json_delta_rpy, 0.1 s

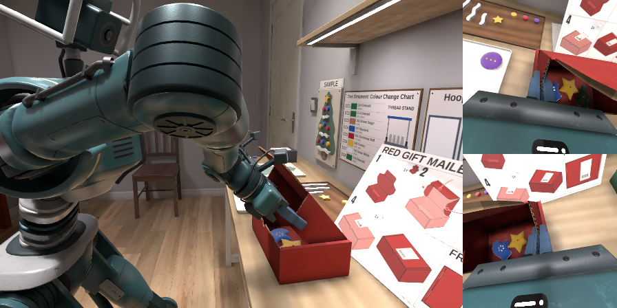R 495 -158 139, 77 -1 -64, -1 -100 0, 3. L 501 66 138, 75 -2 -66, -4 -100 -1, 3. Base. Camera 290 -640 398, 13 97 -22, 99 -13 -1

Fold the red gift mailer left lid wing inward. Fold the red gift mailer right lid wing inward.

{"right": {"grip": 0.00}, "left": {"grip": 0.00}}
